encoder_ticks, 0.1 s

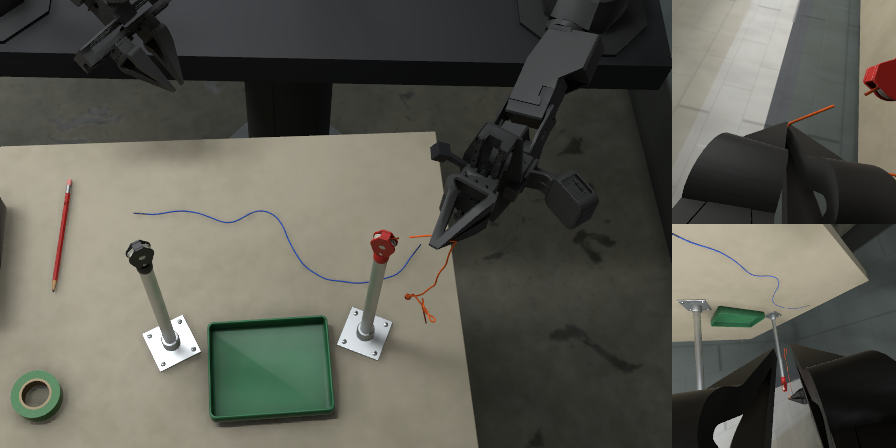R joints 51 -10 138 1 -10 -4, 327 -144 183, 56 68 -48, -79 61 -5, 14. L joints 25 21 85 158 23 -72, 636 166 354, 83 -55 9, 10 -1 -99, 0. Camera 1031 22 1178, -45 4 -89, 1 100 4
2626,1935,3619,2061,1938,1998,14,2335,2283,3021,3846,2307,1230,0

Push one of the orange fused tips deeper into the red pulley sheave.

2626,1935,3619,2061,1938,1998,14,2335,2295,3005,3846,2304,1230,0
